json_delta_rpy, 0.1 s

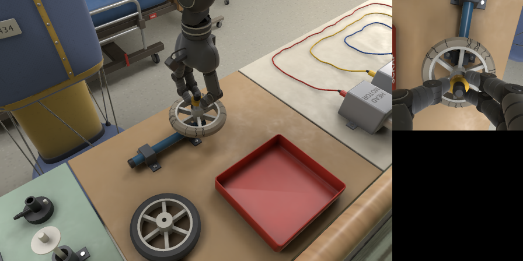R 609 224 883, 0 0 -100, -100 -5 0, 19, tips 0 -22 176, 15 20 178, -15 19 177. Camera 1031 -122 1384, -52 41 -75, 64 76 -2

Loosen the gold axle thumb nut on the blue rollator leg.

{"arm": {"position": {"x": -0.3, "y": 0.3, "z": 0.0}, "rotation": {"roll": -0.1, "pitch": 0.0, "yaw": 11.2}, "grip": 0.02}}
